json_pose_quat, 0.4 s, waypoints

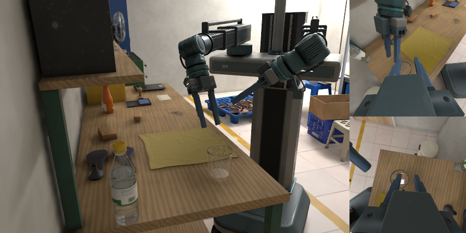R 789 -7 992, 26 38 -88, 77 -64 -5, 34. L 723 53 1056, 3 -79 -62, -100 0 -5, 34. Camera 1536 321 1296, -81 -49 -33, -51 86 -4
{"right": {"position": [0.789, -0.007, 0.992], "rotation": [0.123, -0.881, -0.408, -0.206], "gripper": 0.034}, "left": {"position": [0.723, 0.053, 1.056], "rotation": [0.294, 0.628, -0.644, 0.323], "gripper": 0.034}}

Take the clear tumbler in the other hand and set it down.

{"done": true}
